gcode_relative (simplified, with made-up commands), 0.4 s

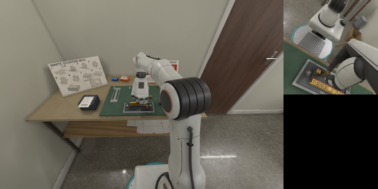R 523 115 95, 18 -1 -98, -98 7 -18, 0, tips 21 52 176, 23 81 177, 10 64 89, -15 61 79, -31 60 72. Base. Head -3 40. Camera 26 153 590, 77 -3 -64, -4 -100 0

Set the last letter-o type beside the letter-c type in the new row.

G91 G1 X-0.3 Y-0.8 Z-13.8 A0.2 B0.3 C-0.3 S0.1
